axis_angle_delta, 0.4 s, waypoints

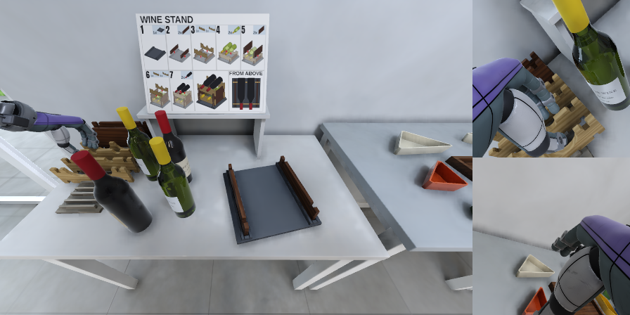R 387 -440 396, 32 -22 -92, 76 -52 39, 96, tips 15 -12 123, 21 106 124, 4 106 125, -13 107 122. L 535 451 208, 0 1 -100, -99 15 1, 27, tips 15 -26 124, 21 -67 126, 4 -68 126, -12 -68 121. Base. Head 0 43. Camera 171 0 513, 73 0 -68, 0 -100 0

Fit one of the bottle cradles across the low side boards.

right position: 0.0 0.0 -0.1; rotation: -0.09 0.98 -0.16 0.1
left position: 3.0 8.4 -9.0; rotation: -0.09 -0.04 1.00 9.9; gripper: 2.7; thumb: 0.0 0.0 0.0
base: 0.0 0.0 0.0
